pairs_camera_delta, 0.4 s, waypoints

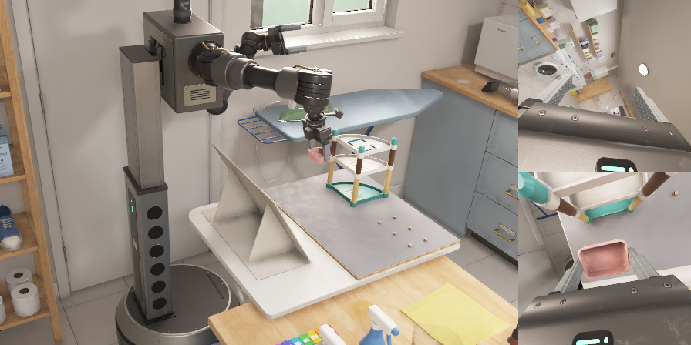R 214 -70 2020, 15 80 58, 50 44 -75, 79. L 162 -520 2217, 96 -4 -27, -25 -52 -82, 110. Base. Camera 2010, 4 -87 -48

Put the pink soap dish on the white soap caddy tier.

R: position x=+69 y=-53 z=-20 rotation rx=-0.2 ry=+0.2 rz=+0.0 grip=-10 | L: position x=+0 y=+0 z=+0 rotation rx=+0.0 ry=+0.0 rz=+0.1 | base forward=+0 left=+0 turn_left=+0.0
